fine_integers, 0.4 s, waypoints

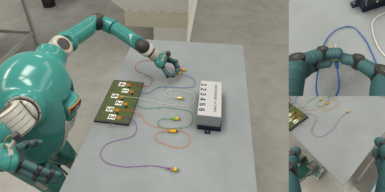R 186 -404 268, 63 43 -64, 54 -84 -3, 126, tips 0 -75 146, 12 74 147, -12 74 147. L 629 329 46, 76 -15 -63, -39 -88 -26, 2, tips 0 12 130, 12 1 128, -12 -15 132. Base. Camera 508 -937 923, -4 78 -63, 100 1 -5
18649,-40363,26780,-25289,-7190,-11630,12610,0,-7487,14559,1151,7361,14675,-1151,7361,14675,62864,32874,4562,-26821,7322,-13203,167,0,1167,13040,1151,81,12756,-1152,-1501,13233,0,0,0

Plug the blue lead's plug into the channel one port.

18659,-40362,26760,-25290,-7190,-11627,12610,0,-7487,14559,1151,7360,14675,-1151,7360,14675,63595,31414,4761,-26826,7323,-13216,0,0,513,12607,1151,37,12794,-1152,-267,12630,2,11,0
